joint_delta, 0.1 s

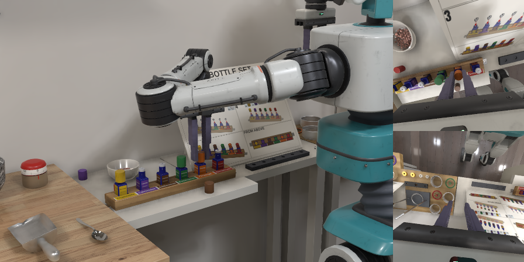R joints 116 39 -92 94 -68 103 -123, 450 -190 262, 0 0 -100, 0 100 0, 38. L joints 68 63 -66 119 84 -98 -132, 391 281 66, 0 0 -100, -9 -100 0, 23. Torso joints 379. Base. Camera -768 1040 554, 80 -52 -29, -55 -84 -2

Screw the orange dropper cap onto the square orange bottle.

L500500499501497501389477 B500500500
